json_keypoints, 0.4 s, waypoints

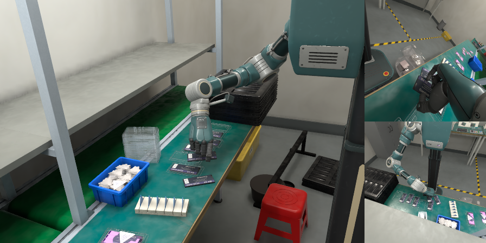R 350 57 44, 2 -4 -100, -43 90 -4, 23, tips 17 20 107, 17 72 108, 6 43 65, -10 41 57, -22 41 52. Base. Camera 9 900 598, 41 -81 -42, -90 -42 -6
{"arm": {"points": [347.2, 61.9, 164.3, 358.8, 37.9, 45.4, 340.4, 76.3, 43.5], "thumb": [17.1, 20.0, 107.2], "index": [17.1, 71.7, 107.9], "middle": [6.1, 43.5, 64.5], "ring": [-9.8, 41.2, 57.2], "little": [-21.6, 40.9, 52.0]}, "base": [0.0, 0.0, 0.000]}

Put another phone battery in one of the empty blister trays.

{"arm": {"points": [366.5, -32.2, 164.6, 372.3, -54.6, 46.0, 363.9, -27.8, 43.8], "thumb": [17.6, 30.8, 104.0], "index": [18.7, 60.6, 103.7], "middle": [6.1, 44.5, 62.8], "ring": [-10.8, 42.8, 55.7], "little": [-21.2, 40.9, 52.0]}}
